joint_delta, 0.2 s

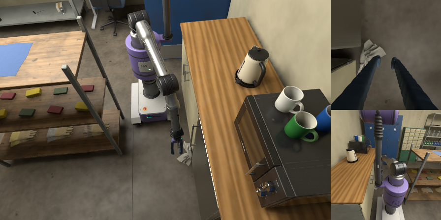R joints -17 98 69 -1 13 21, 694 202 154, -1 -1 -100, -6 -100 1, 46. Torso joints 81. Camera 1406 129 1933, -56 0 -83, 8 100 -5

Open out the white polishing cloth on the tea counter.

R500491512499497501500 T474
